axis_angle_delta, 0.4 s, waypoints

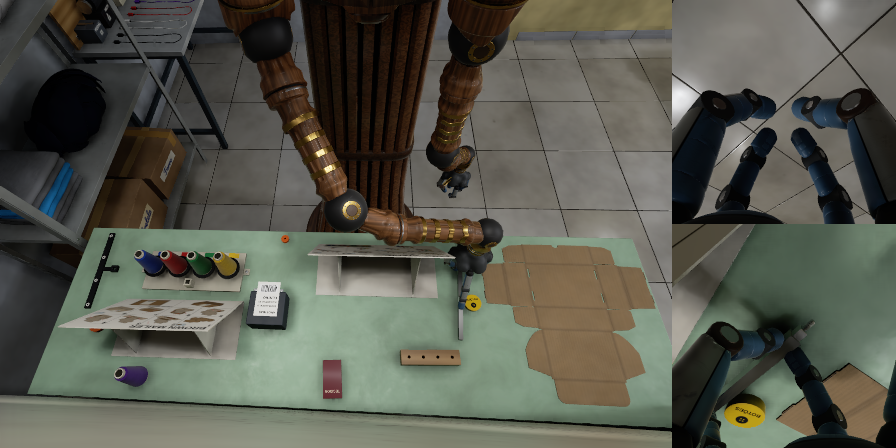R 380 347 780, -1 0 -100, 10 100 -1, 9, tips 0 -14 178, 141 0 162, 0 14 178, -137 0 165. L -178 443 424, 0 0 -100, 0 -100 0, 30, tips 0 24 178, 25 0 179, 0 -25 179, -25 0 179. Base. Camera 840 -4 1975, -46 -7 -89, -6 100 -5

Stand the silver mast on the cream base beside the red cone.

right position: 1.4 0.9 6.4; rotation: 0.92 -0.27 -0.28 0.1; gripper: 0.0; thumb: 0.0 1.0 -0.6; index: -1.3 0.0 0.9; middle: 0.0 -1.6 -0.9; ring: 0.7 0.0 0.4
left position: 0.0 -0.1 0.1; rotation: 0.74 -0.67 -0.04 0.1; gripper: 3.0; thumb: 0.0 0.1 0.0; index: 0.0 0.0 0.0; ring: 0.0 0.0 0.0
base: 0.0 0.0 0.0
